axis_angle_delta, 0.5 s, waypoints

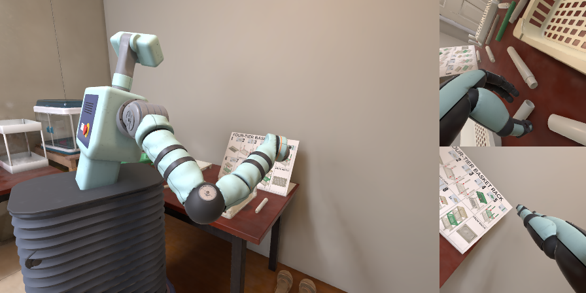R 548 -410 849, 46 16 -87, 83 28 49, 25, tips 47 87 62, 22 120 82, 4 129 86. L 421 391 637, 24 6 -97, -26 97 0, 41, tips 13 -12 105, 20 -65 105, 5 -65 106. Base. Camera -140 -850 1109, 63 74 -24, 77 -64 2

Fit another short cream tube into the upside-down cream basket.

right position: 0.0 0.0 0.0; rotation: -0.81 -0.59 0.01 0.1; gripper: 2.5; thumb: 0.0 0.0 0.0; middle: 0.0 -0.1 0.0
left position: 0.1 0.0 -1.3; rotation: 0.39 -0.66 0.64 0.5; gripper: 2.4; thumb: 0.0 -0.8 0.0; index: 0.0 1.0 0.0; middle: 0.0 1.0 0.0
base: 0.0 0.0 0.0
